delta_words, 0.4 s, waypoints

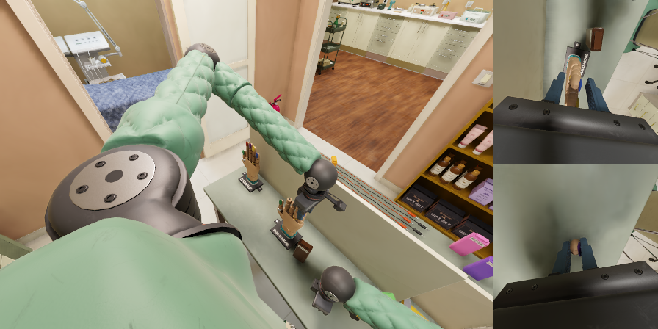R 252 839 137, 0 100 0, -54 0 -84, 18. L 203 624 355, 0 100 0, -80 0 -60, 38. Base. Head 53 46. Camera 1675, 0 72 69, 100 1 0

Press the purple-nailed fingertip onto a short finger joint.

R left 2 up 85 away 4 cw 3 close 18 L right 28 up 113 away 8 B500500500 E500500
